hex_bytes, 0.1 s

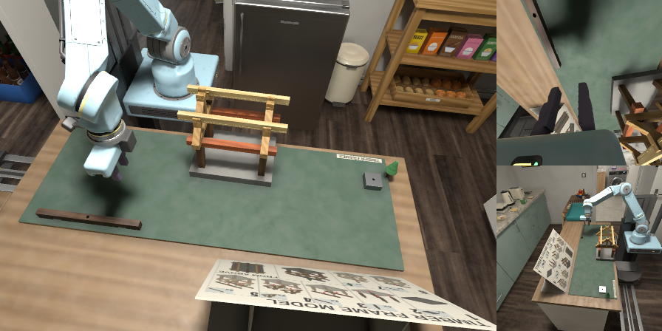R -247 556 412, 1 100 0, 12 0 99, 28. Camera 727, 3 80 60, 100 -4 0

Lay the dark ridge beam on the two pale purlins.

8D07888AC8008008009BC
